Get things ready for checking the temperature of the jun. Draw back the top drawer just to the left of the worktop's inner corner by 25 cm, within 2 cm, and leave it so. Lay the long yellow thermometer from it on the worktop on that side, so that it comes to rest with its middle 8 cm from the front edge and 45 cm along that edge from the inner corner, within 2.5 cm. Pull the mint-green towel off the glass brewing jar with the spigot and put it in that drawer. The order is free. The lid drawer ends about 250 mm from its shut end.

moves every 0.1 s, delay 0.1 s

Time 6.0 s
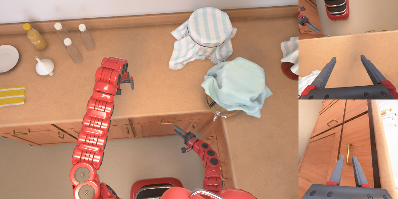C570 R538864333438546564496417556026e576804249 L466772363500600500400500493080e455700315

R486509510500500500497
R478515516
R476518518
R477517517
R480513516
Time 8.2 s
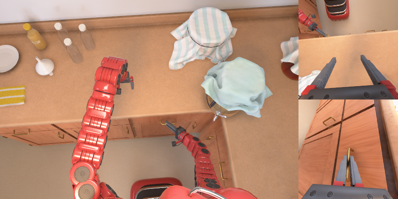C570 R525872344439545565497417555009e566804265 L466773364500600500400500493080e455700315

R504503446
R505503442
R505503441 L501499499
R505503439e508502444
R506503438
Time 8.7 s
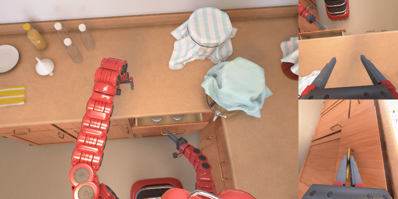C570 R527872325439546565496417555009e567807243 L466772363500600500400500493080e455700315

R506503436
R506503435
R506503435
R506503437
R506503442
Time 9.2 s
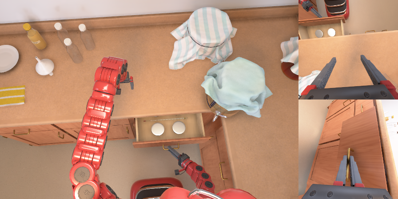C570 R528872301439546565497417555009e568807220 L466772363500600500400500493080e455700315

R505503449
R504503460
R504503470
hold
R502503490
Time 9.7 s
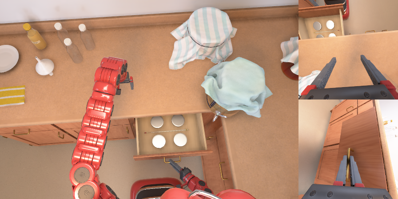C570 R529872283438545564497417555009e567804205 L466772363500600500400500493080e455700315

hold
hold
hold
hold
R502503497500499499519 L505503496499497499500
L509509493497493497496
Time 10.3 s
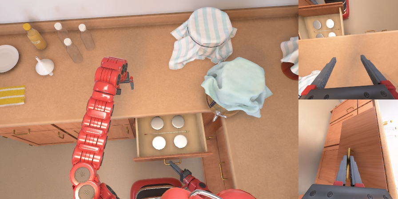C570 R530872281438545564497417555009e567804204 L466772363500600500400500493080e455700315

L516519488495488494500
R501499499 L520525484493484492492
R505495493 L523530481492481490500
R510492486 L525532480492480490497
R516491473 L526533480491480489500e495523500
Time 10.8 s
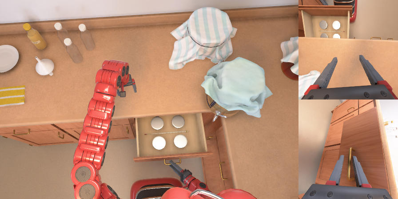C570 R530872280438546564496417555028e567804204 L472779359508599494403506478072e455705316

R518492462 L526533480491479490497e496515500
R516495461e509489473 L526532480491479490500e495515499
R512497467 L527532481491479490497e495519498
R507498479500500501500 L526532481492479489500
L527532482492479489497
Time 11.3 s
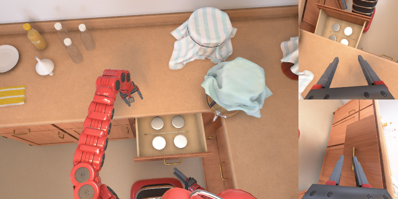C570 R536870268438546564496417556028e570799195 L482793352524596486415514450063e453713315

L526532482492479489500
L527533481491479489497
L526532482491479490500
L526532483491479490497
L526532483492479490500
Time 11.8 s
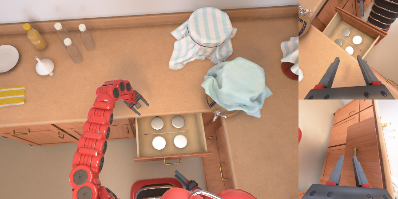C570 R537870266438546564496417556028e571799193 L493808344544589484437518424054e451726312

L526532483492479489496
L525532482492479489500
L525531483492479489500
L526531483491479490500
L525531484491479490494
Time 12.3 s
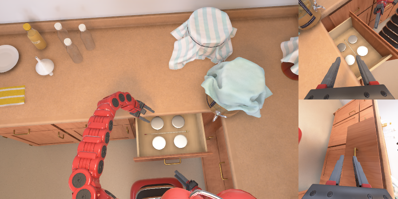C570 R537870266438546564496417556028e571799193 L502820339558580488461515409050e449736307

L525532483491479490500
L525532484492479490497
L524531485492479490500
L523530486492480491500
L520525487493483492500
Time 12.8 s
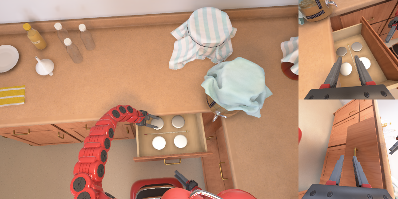C570 R537870266438546564496417556028e571799193 L512832333571570498490507401041e448750301

L515519490495487494500
L509511493
L504505497499496499500
hold
hold
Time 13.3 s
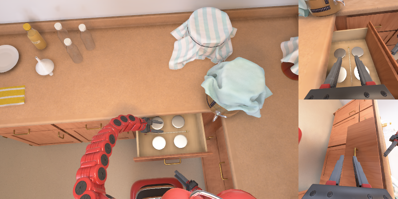C570 R537870266438546564496417556028e571799193 L518840329576564505507500400041e448760296

hold
hold
hold
R500500499 L500498499
hold
hold
L500498499
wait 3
R500500499
R500504499e499505500 L500504499e499506499
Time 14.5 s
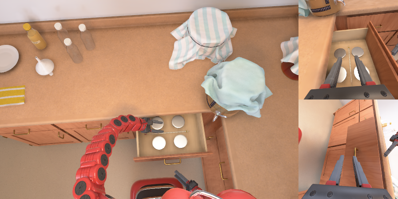C570 R537870266438546564496417556028e571799193 L518840329576565505507500400041e448760295

R500512499e499513500 L500511499e499514499
R500521500e499522500 L500521499e499524499
R500530500e500529502 L500529499e500531500
R500534500e499533504 L500535499e501535500
R500534499e500532503 L500534499e501534500
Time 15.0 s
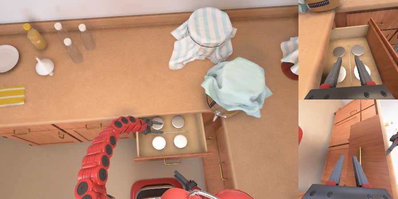C570 R537877266438546564496417556028e571804194 L518847329576565505507500400041e448765295

R501530499e500530501 L500531499e500532500
R501529499e500529500 L500528499e500529500
R501526499e501528498 L500526499e499527500
R500522499e501525496 L500521499e498523501
Le499514501
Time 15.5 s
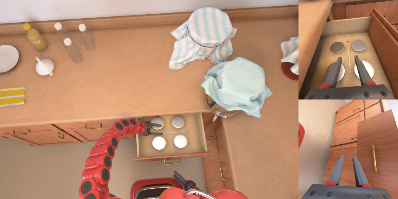C570 R537889266438546564496417556028e571817194 L518859329576565505507500400041e448778295

hold
hold
hold
hold
hold
L507507500500500499495
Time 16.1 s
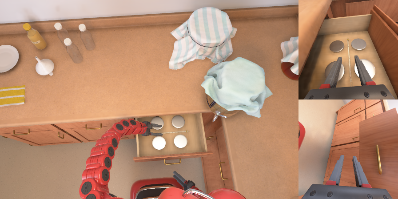C570 R537892266438546564496417556028e571821193 L518862329576565505507500400041e448781295

L515516501
L526528501500500499494
L532536501500500500494
L530537501
L524533500501499500496
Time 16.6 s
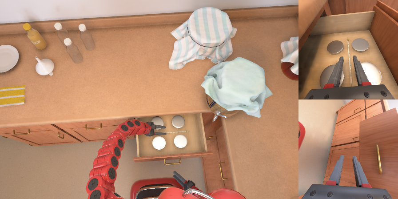C570 R537892266438546564496417556028e571821193 L525870330577563505507499400030e454789295

L516527500
L511523499
L508522497500500501500
L505518498
L503512500
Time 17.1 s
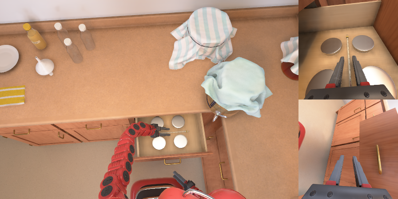C570 R537892266438546564496417556028e571821193 L531881330577564505507500400026e467804290

L502505501
L501504501500499501494
hold
hold
L501504499500500501494
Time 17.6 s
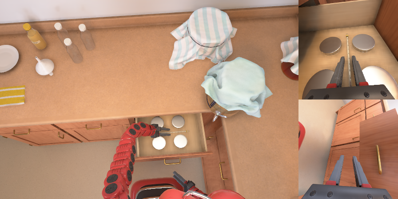C570 R537892265438546564496417556028e571821193 L532882330577563506507500400021e469805291

L501504498500500501494
L501504497500500501494
L501504498500500501494
hold
L501504499500500502497
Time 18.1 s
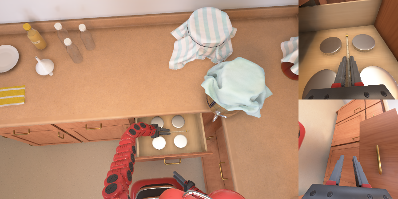C570 R537892265438546564496417556028e571821193 L532882330578563506507500400011e469806290

hold
L501504499500500502497
hold
hold
L501504499500500501500
Le499495507
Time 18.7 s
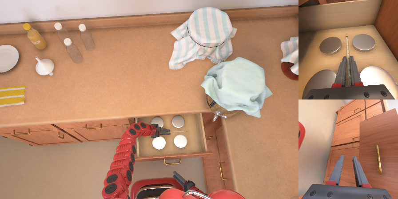C570 R537892265438546564496417556028e571821193 L532882330577563506507500400010e469806290

Le497490512
Le496487517
L501504498e498487517
Le500488515
Le503490513
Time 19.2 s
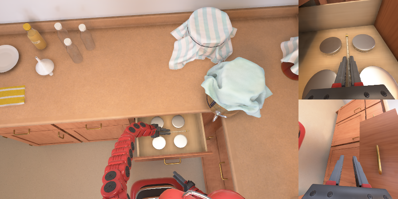C570 R537892266438546564496417556028e571821193 L532882330577563506507500400010e467801296

Le506491512
Le508493511
Le509494510
Le509495508
Le511496507
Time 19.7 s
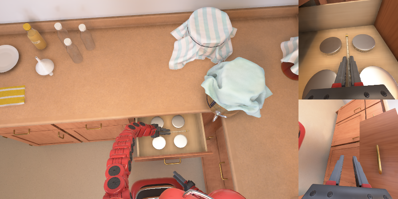C570 R537892266438546564496417556028e571821193 L532882330577563506507500400010e468797300

Le512497506
L501505498e514498504
Le514499502
Le515501499
hold
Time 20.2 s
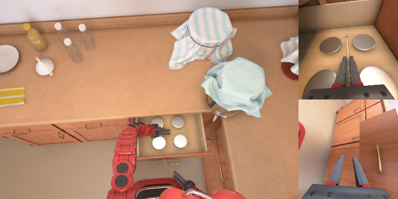C570 R537892266438546564496417556028e571821193 L532882330577563506507500400010e472795303

Le515504493
Le514506491
Le515508488
Le513510485
Le510513483
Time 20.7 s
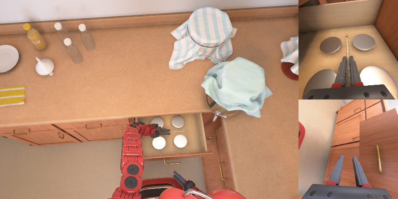C570 R537892266438546564496417556028e571821193 L531882330577563506507500400010e476795302

Le508515481
Le504517479
L501505498e500519478
Le495520477
L501505497e492521479
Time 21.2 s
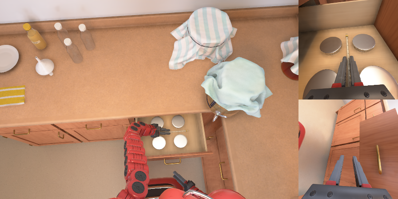C570 R537892266438546564496417556028e571821193 L532882331577563505507500400010e478799296

Le490520481
Le490518484
Le491515487
Le493512491
Le494511492
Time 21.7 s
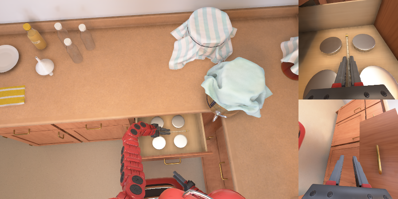C570 R537892266438546564496417556028e571821193 L532882331577563505507501400010e474807289

L501505497
L500501497
L497491497499499501497
L495479497
Re500499500 L495464496500499500500e483506476
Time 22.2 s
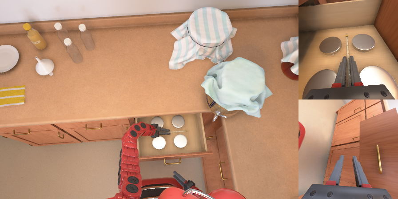C570 R537892266438546564496417556028e571821193 L531881330577564505507500400010e472809286

L496452492e481504474
L500440489501499498500e480500473
L499432488501498497500
L493428490500498497500
L484427494
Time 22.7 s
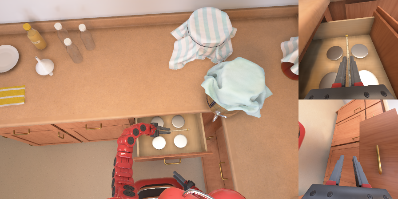C570 R537892266438546564496417556028e571821193 L530861327576564508509502400010e465810276

L473430505
L465436515e469470518
L460442528e471466531
L458449538499501499500
L457458549
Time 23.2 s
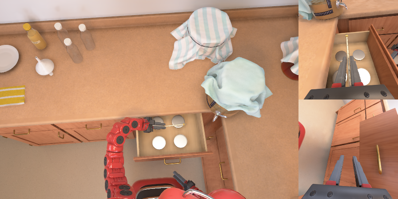C570 R537892266438546564496417556028e571821193 L519835332577563508510501400010e454801278

L457469554499502500500
L458477558
L461484557
L467490549500500501500
L474495540
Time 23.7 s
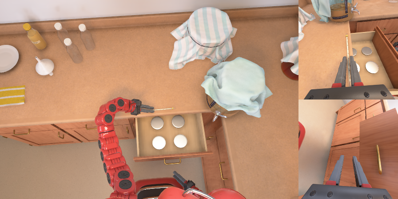C570 R537892266438546564496417556028e571821193 L503824354578562506508500400010e449785298

L478499533
L483506525500500502500
L489517516
L495525506
L498525499e489488513
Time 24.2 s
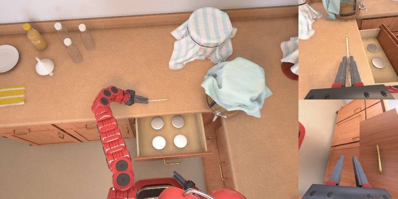C570 R537892266438546564496417556028e571821193 L496828366578563505508499400010e449766316

L498519496501500502500e488495505
Le492497502
hold
hold
L500500499500500501500
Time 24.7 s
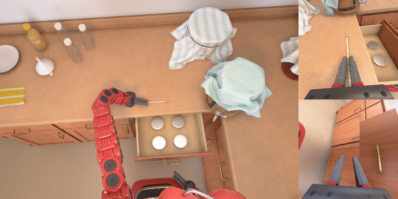C570 R537892266438546564496417556028e571821193 L496833365577564506507500400010e446765318

hold
hold
hold
L499500499500500501520
Le500497500
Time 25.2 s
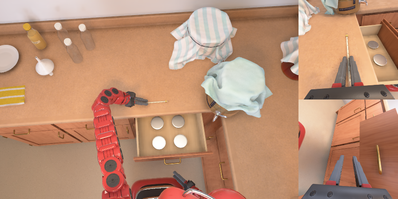C570 R537892266438546564496417556028e571821193 L496833365577564506507500400010e446766317

hold
hold
L501498497500500500500
L501490499
L503478500500500499503
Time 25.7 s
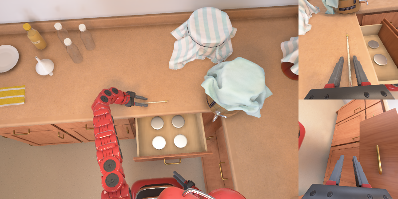C570 R537892266438546564496417556028e571821193 L495833365576564506507500400030e446764318

L511462500e498448511
L520450499500499499503e503435513
L532447497500498499500
L542447495500498499504
L550448496500497498500e533447500
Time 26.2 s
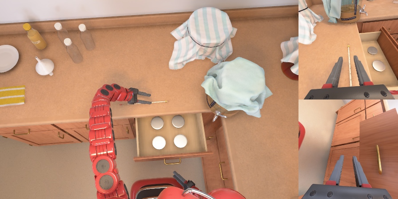C570 R537892266438546564496417556028e571821193 L502818366577563507509500400039e446745322

L552450497500497498504e534458493
L547454497500497498500e528471485
L543459495500497498500e522484480
L543460495500497497503e515494477
L548457495500497497500e513499478
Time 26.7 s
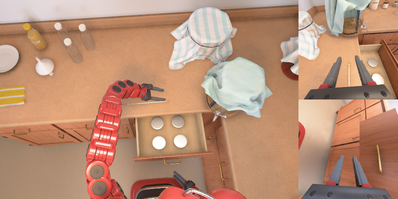C570 R537892266438546564496417556028e571821193 L522798365578562511514501401046e460726318

L554451495500497496504e514498480
L557448494500497496500e516497484
L553451496500498496504e515496488
L540462498501498496500e513498495
L525474500
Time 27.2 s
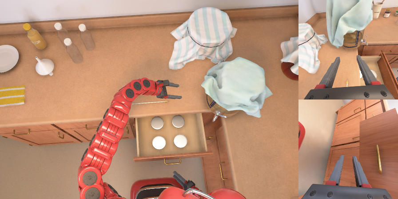C570 R537892266438546564496417556028e571821193 L540783364579560514517500401054e465725312

L515484500
L511488499
L510489499500500498500
L512490495499501499500e502504500
L518492486499504499500e500519499
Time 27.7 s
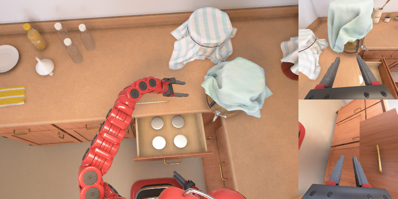C570 R537892266438546564496417556028e571821193 L546777364580558514518500402054e469723311

Re501500500 L517491487e499535498
Re500500500 L507490499501498499500e497543496
Re501500500 L500489508501495499500e499534497
Re501499500 L498490510501494499500e501521497
L506489504501497499503e506510500
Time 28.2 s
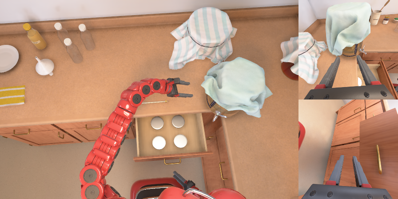C570 R537892266438546564496417556028e571821193 L550773363580558515518500402054e468734310

L522478499501498499500e518504501
L537465497501498498507e531502502
L548456497500497498500e543500504
L553450497501496497504e549498505
L553451497500496498500e551492507
